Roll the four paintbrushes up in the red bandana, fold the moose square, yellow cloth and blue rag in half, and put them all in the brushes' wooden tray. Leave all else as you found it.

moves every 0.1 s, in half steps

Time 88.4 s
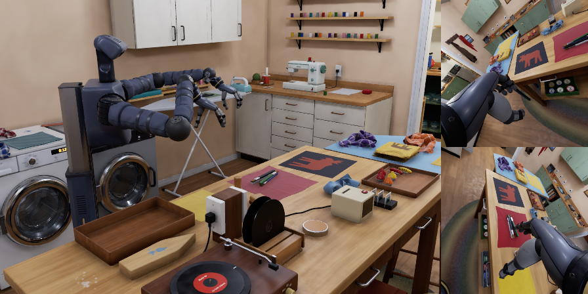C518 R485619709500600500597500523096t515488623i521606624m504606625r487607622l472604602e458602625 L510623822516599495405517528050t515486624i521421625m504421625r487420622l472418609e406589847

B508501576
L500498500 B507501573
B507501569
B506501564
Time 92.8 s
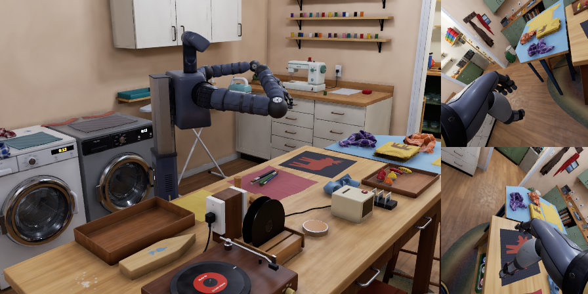C518 R574620789500600500594500534096t515488623i521606624m504606625r487607622l472604602e561602709 L588623904517599497403517517050t515486624i521421625m504421625r487420622l472418609e474589919

B510499429
B510499426
B511499423
B511499421
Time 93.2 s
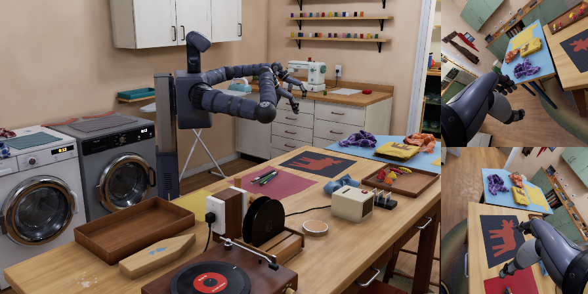C518 R576620761500600500599500511096t515488623i521606624m504606625r487607622l472604602e545602686 L616623869516599493409517539050t515486624i521421625m504421625r487420622l472418609e508589911

B511499419
L500500498 B511499418
R498498498 B512499417
B512499417
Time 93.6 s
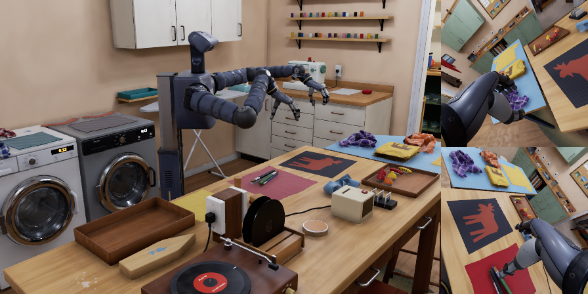C518 R571619730500600500599500486096t515488623i521606624m504606625r487607622l472604602e522602666 L637623825513599489422517560050t515486624i521421625m504421625r487420622l472418609e543589893

B512499418
B511499420
B511499422
B510499425
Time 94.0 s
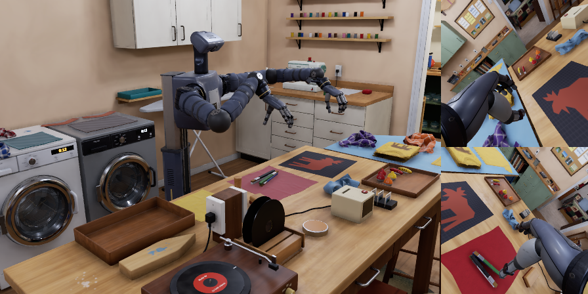C518 R559619702500600500592500462096t515488623i521606624m504606625r487607622l472604602e496602652 L646623778510599486439517578050t515486624i521421625m504421625r487420622l472418609e572589867

B510499428
B510499432
L500498502 B509499436
B508499441
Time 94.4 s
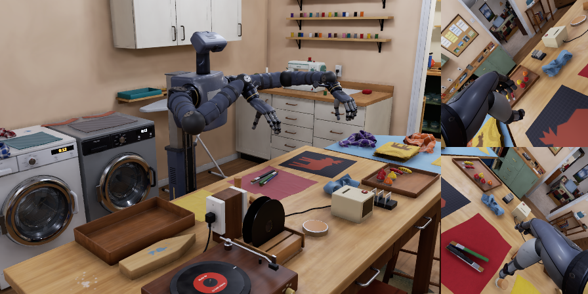C518 R546619684500600500584500445096t515488623i521606624m504606625r487607622l472604602e470602646 L645623743508599485455517588050t515486624i521421625m504421625r487420622l472418609e591589839

R500500502 B508499447
B507499452
L500500502 B506499458
B505500464
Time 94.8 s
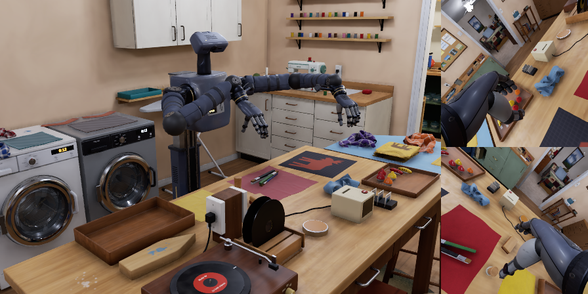C518 R531620670500600500574500432096t515488623i521606624m504606625r487607622l472604602e452602645 L639623711505599484470517594050t515486624i521421625m504421625r487420622l472418609e600589818

R500498502 L500500504 B504500471
B503500477
B502500483
R502500502 L502498504 B501500490
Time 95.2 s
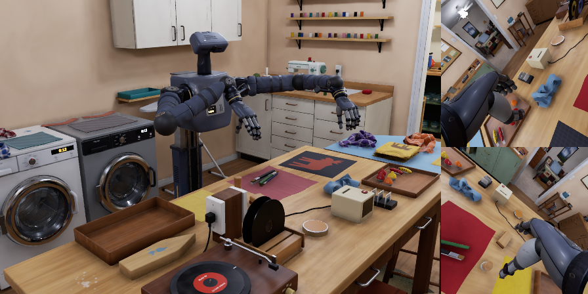C518 R525619665500600500569500428096t515488623i521606624m504606625r487607622l472604602e443602645 L635623700504599483476517596050t515486624i521421625m504421625r487420622l472418609e604589807

R502500502
hold
L500500500
hold
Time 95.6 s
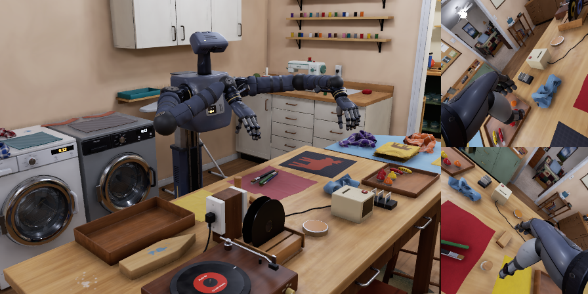C518 R525619665500600500569500427096t515488623i521606624m504606625r487607622l472604602e443602646 L635623700504599483476517596050t515486624i521421625m504421625r487420622l472418609e604589806

hold
hold
hold
R504504506t500502501i500498501m500498500r500498500l500498501 L492504508t500496500i500502500m500502500r500503500l500501500
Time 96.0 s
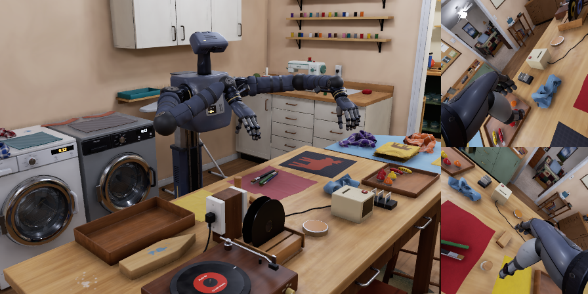C518 R525619665500600500569500428096t515488623i521606624m504606625r487607622l472604602e443602646 L635623700504599483476517596050t515486624i521421625m504421625r487420622l472418609e604589806

R507512512500498500500t500510501i500490501m500489500r500489500l500492504 L479508515500498500500t500494500i500504500m500505500r500505500l500504500
R513518519t500511501i500489501m500488500r500488500l500492504 L469514522502496500500i500504500r500505500
R517524523500498500500t500512500i500488500m500488500r500489500 L460518528502494500500t500496500i500504500m500505500r500506500l500504500
R520530529500496500500t500504500i500499500m500499500r500495500l501496502 L450524535502494500500t500497500i500504500m500504500l500504500
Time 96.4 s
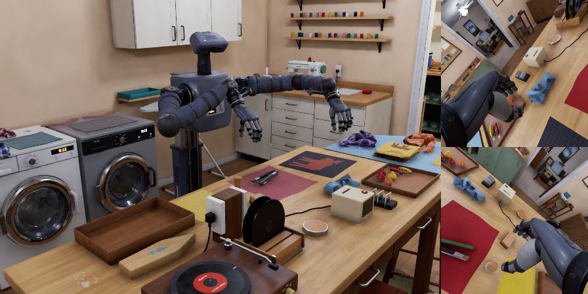C518 R528624670500600500570500429076t515502624i521592626m504593625r488593622l472596606e446604646 L627627705505599484473516595038t515480624i521426625m504427625r487427622l472423609e604590813

R524536533t500511501i500495501m500497500r500496500l501495502 L442528541502494502500t500497500i500504500m500504500l500504500
R524540535500496500500t500504500i500499500m500499500 L437528545502492502500t501500500i500499500m500499500l500503500
R524544535500496500500t500511500i500494500m500496500l500498501 L435530547504492502500t501494499i500502500m500501500e492500546
R524546533500496498500t500497499i500501499 L433532546504492502500t500499500
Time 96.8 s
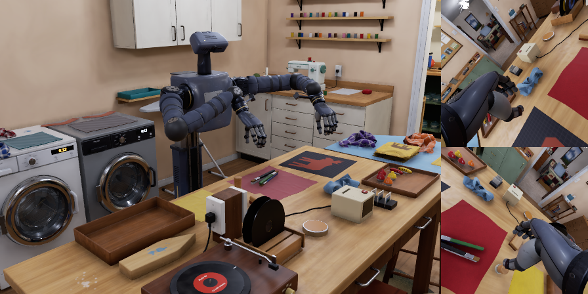C518 R533633677500600500572500431065t515510625i521588626m504591625r488590622l473592608e453609648 L613633715505599486467514593032t516476624i521428625m504429625r487429622l472427609e602591824

R522548533500496498500t500496500i500500499 L433532544504492502500t500495499
R520548531500496500500i500501500 L435532547506490502500t499501500
R519550527 L435532547506490502500t500495500i500502500m500501500
R517552525500498500500 L435532547504490502500t500503501i500499501m500500501
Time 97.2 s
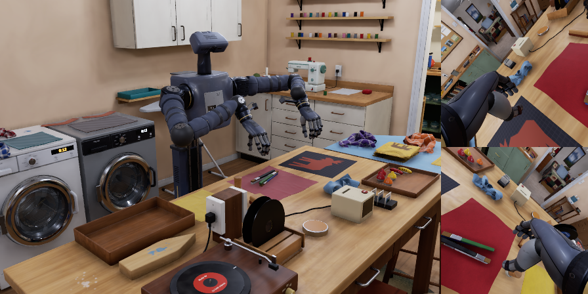C518 R538645684500600500574500433070t515505625i521590626m504590625r488590622l472592608e459616650 L598641726504599490460511591028t515473624i521431625m504430625r487429622l472427609e600593832

R515554525500496498500 L435532547504490502500i500500501
R513556521e507524510 L435532545506490502500
R511558517500498500500 L435532545506490502500t500501500
R509558515500498500500 L440530543506490502500m500500499
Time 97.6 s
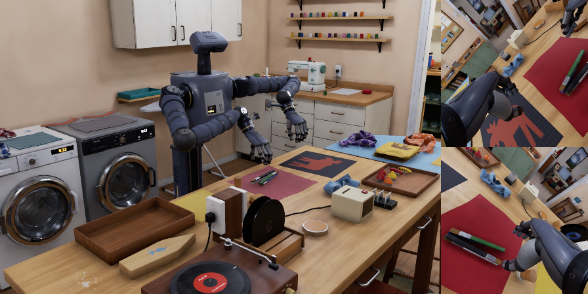C518 R541657688500600500575500434070t515505625i521589626m504590625r488590622l472592608e461622653 L584648736504600493453508588032t515477624i520430626m504430626r487429622l472427609e598595837

R507556514500498500500 L444530541506490504500
R505554510500498500500 L458524530506494504500e500502500
R504548508 L481512513e500496496
R502528504
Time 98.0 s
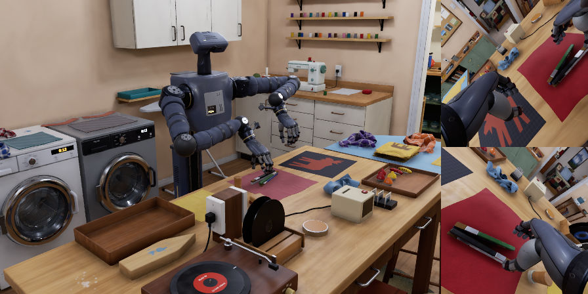C518 R542668691500600500576500435070t515505625i521589626m504590625r488590622l472592608e460628655 L577651741502600496449504586032t515477624i520430626m504430625r487429622l472427609e598596838

L500500500500500500500
L500500500
hold
hold
hold
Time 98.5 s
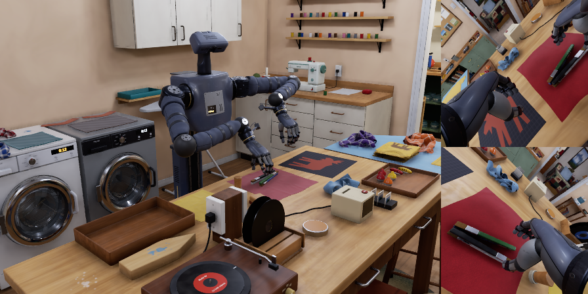C518 R542669691500600500576500435070t515505625i521589626m504590625r488590622l472592608e460628655 L577652741502600496449504586032t515477624i520430626m504430625r487429622l472427609e598596838

R498504500 L498508498500498500500
R498508500 L496518496
R500514500 L494528496502498500500
R500518500 L492534494
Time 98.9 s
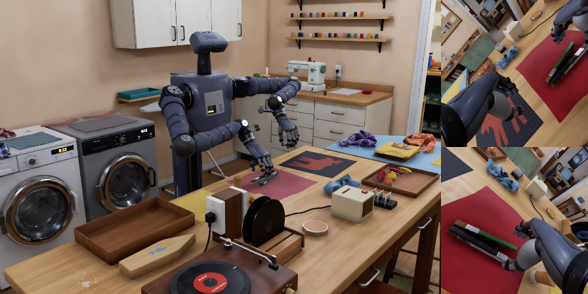C518 R542671691500600500576500435070t515505625i521589626m504590625r488590622l472592608e460629656 L576656740502600497448504585032t515477624i520430626m504430625r487429622l472427609e598598835

R498524502 L490542493500498500500
R498526500 L490548493500496500500
R500528500 L488544495500496500500
R500526500e496506502 L486538499500496500500
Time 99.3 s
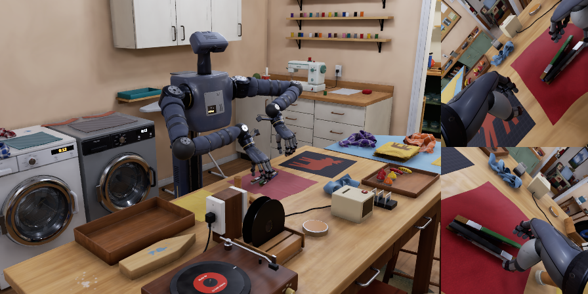C518 R542677691500600500576500435070t515505625i521589626m504590625r488590622l472592608e459632657 L574666739502600497446504584032t515477624i520430626m504430625r487429622l472427609e600603830

R500522500e496504500 L486532503
R500518500e496506502 L486524505
R498516502e496506502 L486518505
R500510500 L490512503
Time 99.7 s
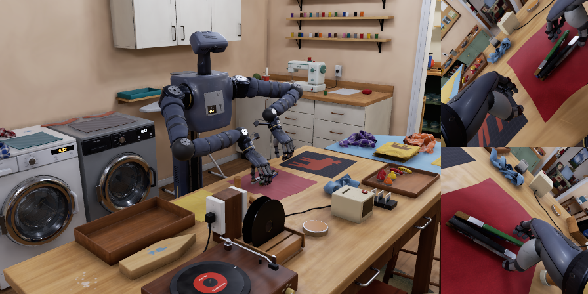C518 R542681691500600500576500435070t515505625i521589626m504590625r488590622l472592608e458633657 L571671740502600497445504583032t515477624i520430626m504430625r487429622l472427609e600606828

R500506500 L494506502
hold
L500500500500498500500
hold
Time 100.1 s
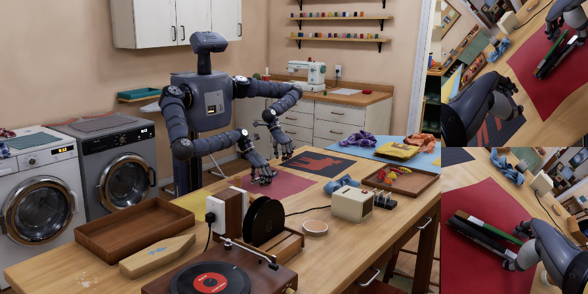C518 R542681691500600500576500435070t515505625i521589626m504590625r488590622l472592608e458633657 L570672740502600497444504583032t515477624i520430626m504430625r487429622l472427609e600607828

hold
R498500502t500503500i500497500m500496500r500496500l500496501
R496500504500502500500t500511500i500489500m500488500r500488500l500488501
R494500504500504500500t500511500i500489500m500488500r500488500l500488500
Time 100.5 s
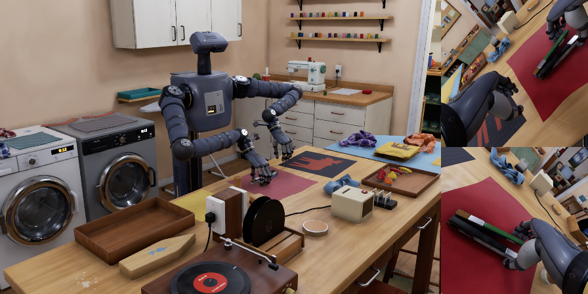C518 R541681691500600500575500434056t515511625i521582626m504582626r488582622l473582610e458634657 L570672740502600497444504583032t515477624i520430626m504430625r487429622l472427609e600607828

R494498506500504500500t500510500i500489500m500488500r500488500l500490499
R496498506500504500500t500509500i500489500m500489500r500489500l500491500
R496500506500504500500t500509500i500494500m500495500r500495500l500494500
R496500504500504500500t500503500i500495500m500496500r500496500
